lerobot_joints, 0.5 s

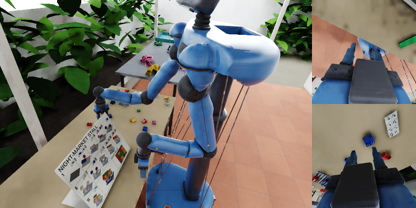R joints 1 24 78 0 -102 -130, 578 -223 67, 0 -1 -100, 78 63 0, 48. L joints 4 -27 136 0 -109 -4, 261 230 86, 0 0 -100, 0 -100 0, 50. Torso joints 656. Base. Camera 244 821 898, -4 -83 -55, -100 1 5
{"right_j1.pos": 0.7, "right_j2.pos": 23.6, "right_j3.pos": 78.1, "right_j4.pos": -0.3, "right_j5.pos": -101.6, "right_j6.pos": -129.6, "right_grip.pos": 51, "left_j1.pos": 4.2, "left_j2.pos": -26.8, "left_j3.pos": 136.2, "left_j4.pos": -0.2, "left_j5.pos": -109.3, "left_j6.pos": -4.3, "left_grip.pos": 53, "t1.pos": 656.0, "forward.pos": 0.0, "left.pos": 0.0, "turn_left.pos": 0.0}

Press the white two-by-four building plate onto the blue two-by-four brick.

{"right_j1.pos": -8.5, "right_j2.pos": 32.5, "right_j3.pos": 62.1, "right_j4.pos": 0.0, "right_j5.pos": -94.5, "right_j6.pos": -135.8, "right_grip.pos": 51, "left_j1.pos": 4.1, "left_j2.pos": -26.9, "left_j3.pos": 136.2, "left_j4.pos": -0.2, "left_j5.pos": -109.4, "left_j6.pos": -4.3, "left_grip.pos": 53, "t1.pos": 656.0, "forward.pos": 0.0, "left.pos": -0.1, "turn_left.pos": 0.0}
